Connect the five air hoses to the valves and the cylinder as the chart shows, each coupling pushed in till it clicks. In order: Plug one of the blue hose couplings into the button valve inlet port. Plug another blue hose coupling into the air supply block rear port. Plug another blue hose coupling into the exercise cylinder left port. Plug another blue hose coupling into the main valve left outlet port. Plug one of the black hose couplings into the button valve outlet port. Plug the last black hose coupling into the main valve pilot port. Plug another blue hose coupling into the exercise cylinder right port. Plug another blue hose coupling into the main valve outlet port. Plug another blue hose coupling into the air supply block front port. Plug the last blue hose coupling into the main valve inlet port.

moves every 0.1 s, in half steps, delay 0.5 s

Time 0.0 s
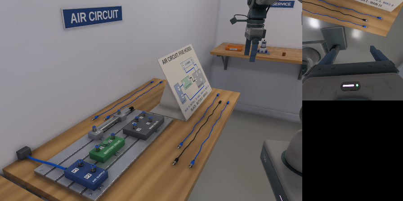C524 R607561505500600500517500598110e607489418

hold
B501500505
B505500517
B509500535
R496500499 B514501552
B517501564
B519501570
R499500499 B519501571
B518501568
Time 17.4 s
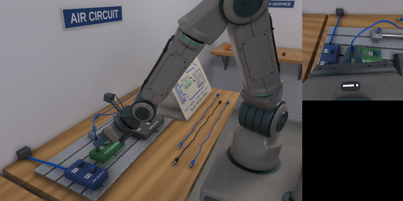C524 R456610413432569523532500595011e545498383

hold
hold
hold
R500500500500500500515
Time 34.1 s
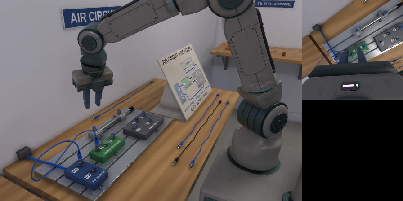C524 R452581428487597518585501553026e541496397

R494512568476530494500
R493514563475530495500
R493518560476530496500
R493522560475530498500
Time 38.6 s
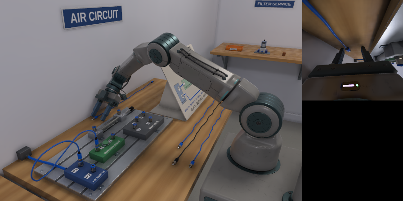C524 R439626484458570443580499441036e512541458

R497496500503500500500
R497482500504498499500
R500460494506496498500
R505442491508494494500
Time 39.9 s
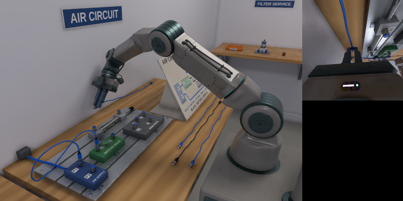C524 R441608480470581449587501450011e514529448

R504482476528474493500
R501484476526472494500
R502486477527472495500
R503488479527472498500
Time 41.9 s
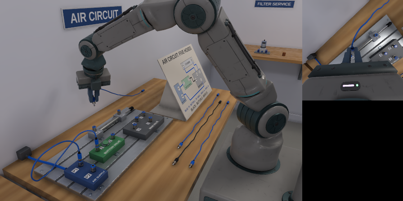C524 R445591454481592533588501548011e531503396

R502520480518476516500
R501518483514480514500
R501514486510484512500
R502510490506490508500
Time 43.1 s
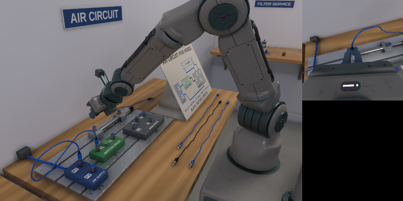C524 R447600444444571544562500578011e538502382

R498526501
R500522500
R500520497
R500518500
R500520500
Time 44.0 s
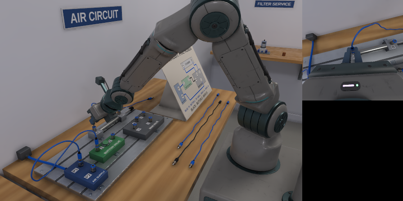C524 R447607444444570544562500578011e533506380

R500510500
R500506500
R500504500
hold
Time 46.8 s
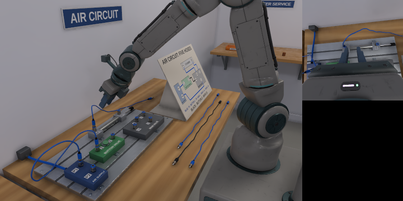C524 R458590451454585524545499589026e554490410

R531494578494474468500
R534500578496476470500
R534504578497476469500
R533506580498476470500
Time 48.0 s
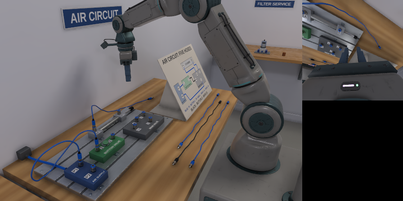C524 R477584497511599501490500600026e534505438

R522548557511474473500
R522548557512476471500
R521550556514476473500
R518550556515474474500
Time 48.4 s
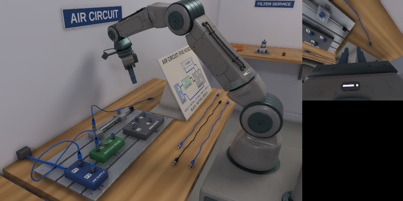C524 R482593511531595509472500596026e525515445

R515544552515476474500
R513540547515480477500
R511534541513482481500
R510526531510486487500
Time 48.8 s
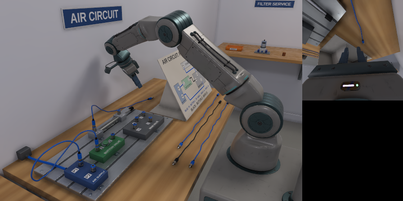C524 R486603523547585523455500589026e518525449

R505516519506492492500
hold
hold
hold
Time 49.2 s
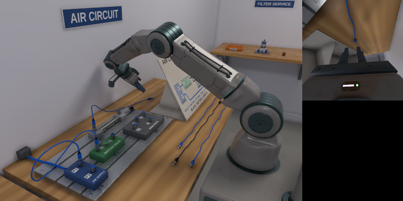C524 R489612533555574539442500581026e512533450

R509508508
R520518515500502500500
R532530523
R535534526500504500500
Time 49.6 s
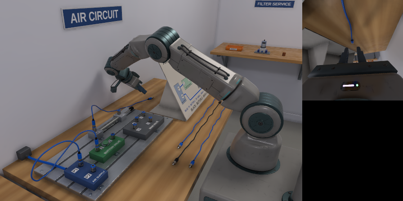C524 R490614535556571543439500579026e511535450

R532536523
R524534519
R517528511
R508522506
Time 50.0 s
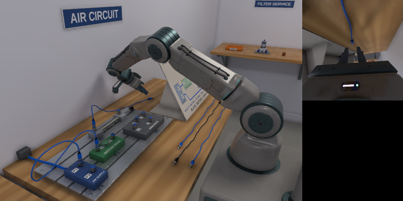C524 R494617538556571543440500580026e511536452

R504514502
R500510500
R500508500
R500508500
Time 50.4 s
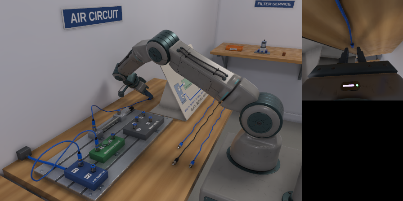C524 R499624542557571542441500581026e511539455

hold
hold
R500508500500500500475
hold
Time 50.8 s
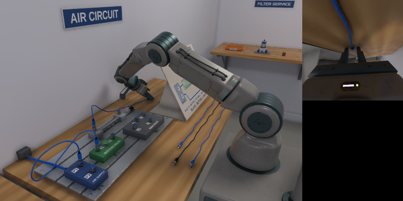C524 R500626542557571542441500581026e511541456

R497506503500500503500
hold
R496500501
R493486495500500503500
R490468485498502507500
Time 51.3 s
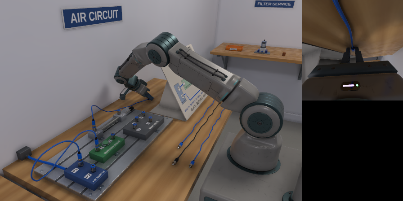C524 R500626542558570542441500581011e511541456

R490452472493504511500
R489442462489506515500
R487432453485508520500
R487426443483510527500
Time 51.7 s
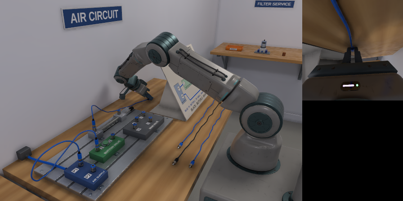C524 R499626542557571541441500581011e511540455

R487426438480510530500
R487428435479510531500
R486430433480512532500
R486434431483512533500
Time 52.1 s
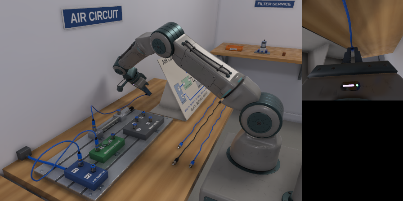C524 R496614534550579534445499583011e517528452

R488440429483510533500
R488450429483510533500
R489458428483510533500
R490470425481510534500
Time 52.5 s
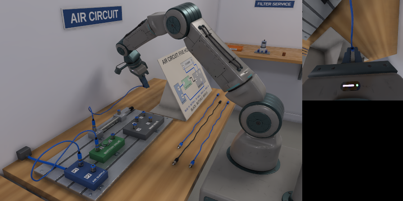C524 R493599521533592519451499587011e529513448

R490480425484510534500
R488490427485510536500
R489498428485510536500
R490506432485510536500
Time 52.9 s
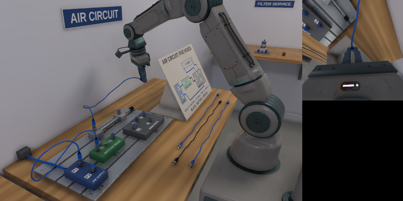C524 R491588506511599506458499591011e542501441

R490514435487508534500
R491520437488508536500
R492526441488508536500
R495530444488508536500
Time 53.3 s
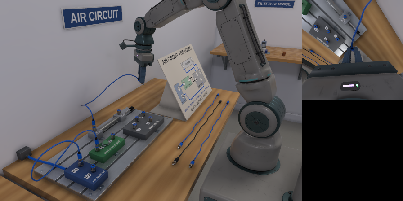C524 R489585490486599496465499594011e555493434

R496534449488508536500
R499534452491506533500
R498532457492506530500
R499528464493506526500
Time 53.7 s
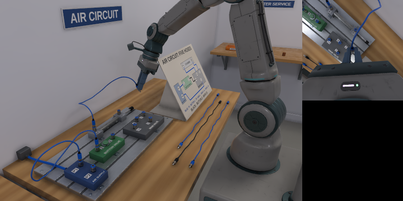C524 R487589477461591489472499596011e564490430

R498524473495506522500
R497516481497504515500
hold
hold
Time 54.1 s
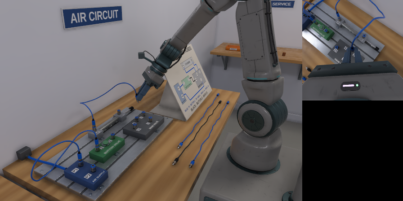C524 R486595468442580486476500597011e567489429

hold
R499512498
R497524497
R496532498
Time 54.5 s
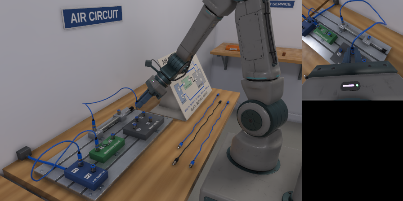C524 R486600463431571486480500598011e567489432

R497530500
R500526500
R501520502
R501518502e484508508
R499520498
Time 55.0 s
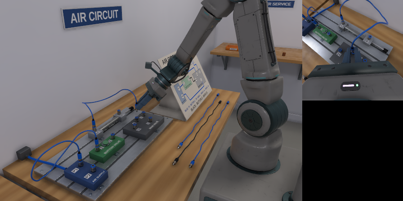C524 R485603463431571486480500598011e564491435

R500522497
R499526498
hold
hold
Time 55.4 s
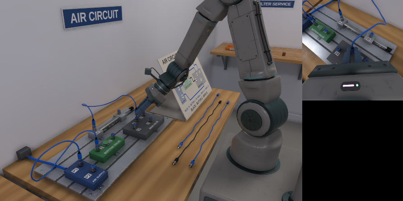C524 R485608463430570486480500598011e561492438

R500510497
R500506497
hold
hold
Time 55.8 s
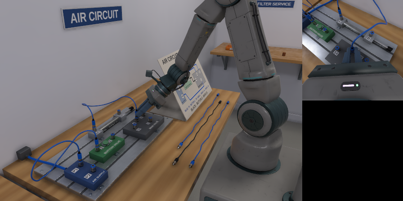C524 R485610463429569486480499598011e560493439

R500500500500500500500
hold
hold
hold
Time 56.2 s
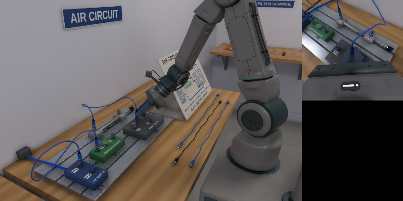C524 R485610463430570486480499598011e560493439

R500500500500500500515
hold
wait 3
R508496501499498498500
R518490503
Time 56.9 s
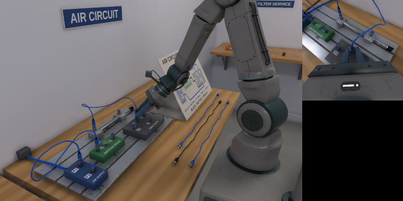C524 R485610463430570486481499598026e560493439

R528476505502500499500
R535464505
R536452506
R536448509
R531448506
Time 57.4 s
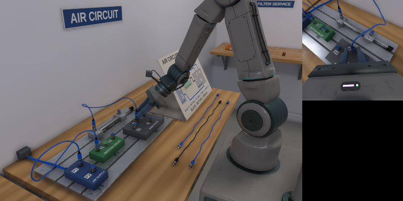C524 R487609463430570485480500598026e561492438

R524454504
R513470503
hold
hold
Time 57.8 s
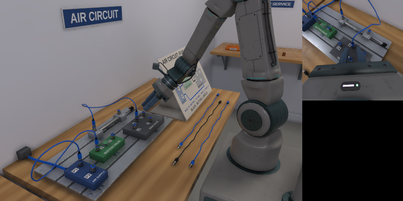C524 R494600465430571486480499598026e570488430

R500500500
hold
B493500500
B480500500
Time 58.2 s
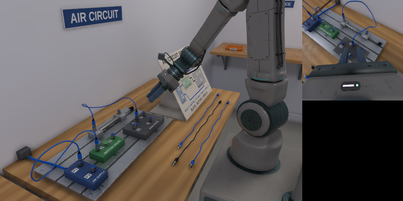C524 R498593465431571486480499598026e574487424

B464500500
B451500501
B444500501
B445500500
B452500500
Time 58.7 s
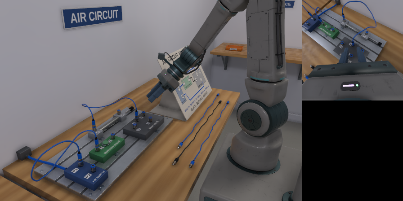C524 R498593465431571486480500598026e575487424

B465500500
B481500500
hold
hold
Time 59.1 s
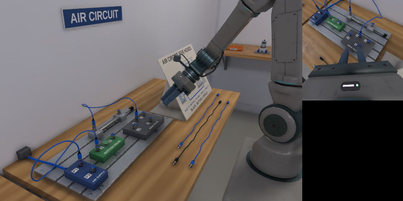C524 R517593455431571486480499598026e596487412

hold
hold
hold
hold
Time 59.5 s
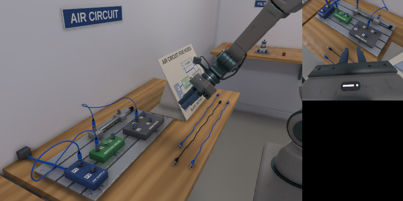C524 R529593448430570486480499598026e605487407

R500502497500506497500
R500504494501514492500
R501506492501520486500
R502508490500524484500
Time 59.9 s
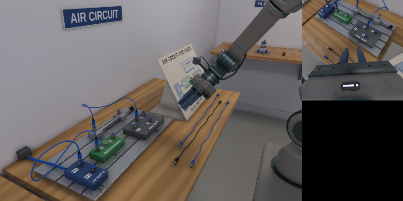C524 R528593449431571486480499598026e605487408

R503510487500528482500
R501510486500530479500
R500508484499532477500
R500510487498532479500
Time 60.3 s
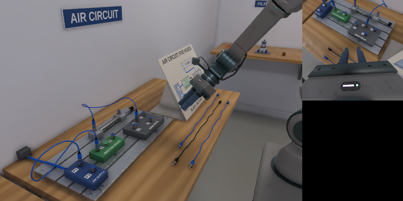C524 R528594448434574492489500599026e606486405

R500508487496532480500
R500508487495532481500
R500510487495532481500
R500512487492532481500
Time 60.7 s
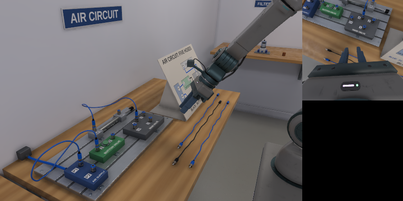C524 R529596445445584505510500600026e608486399

R500510487490534479500
R502510487490534479500
R502510487489534481500
R501510486487534482500
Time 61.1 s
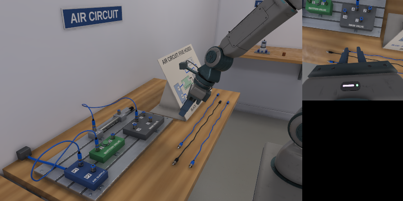C524 R529598442460591513532501595026e608486398

R500512484486534483500
R498510486486532483500
R500510487484532484500
R501510486483532486500
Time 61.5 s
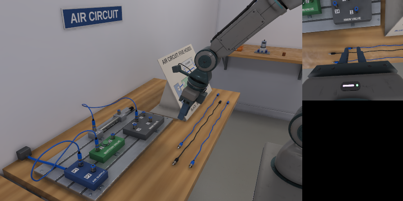C524 R529600439477596514553500585026e603486401

R501512486483532486500
R498510486481532487500
R498510486481532487500
R498510486481532490500
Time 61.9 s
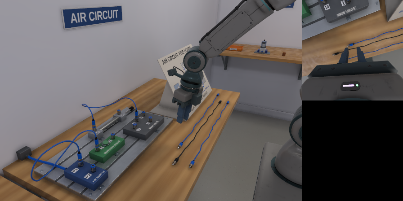C524 R529602436491599509569500572026e598487404

R498510486479532491500
R500510484478532492500
R500510487478532492500
R500510487479534494500
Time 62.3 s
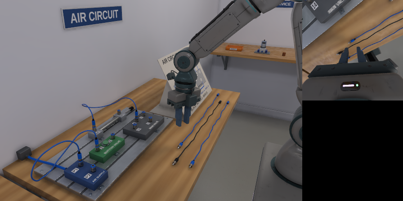C524 R529604433503600495586500551026e591490409

R498512486478532495500
R498510486477532498500
R500510487477532498500
R500510487479532500500
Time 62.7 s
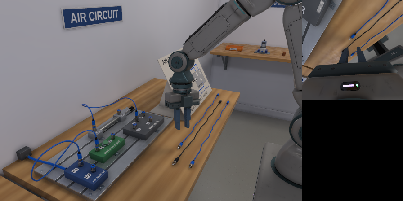C524 R528606430506598479596500529026e587492413

R498510486477532501500
R498510486477532501500
R498510488477532504500
R498510488478532505500
